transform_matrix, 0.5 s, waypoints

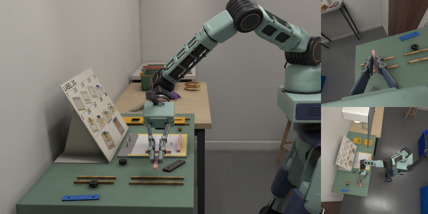R 536 387 80, 1 78 -63, 100 0 0, 11. Base. Camera 424 1607 514, 8 -97 -23, -100 -7 -2
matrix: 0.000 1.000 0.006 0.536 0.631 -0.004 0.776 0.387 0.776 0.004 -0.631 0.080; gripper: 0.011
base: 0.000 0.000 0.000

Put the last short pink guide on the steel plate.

matrix: 0.346 0.831 0.434 0.541 0.524 -0.556 0.646 0.226 0.778 0.004 -0.628 0.087; gripper: 0.000
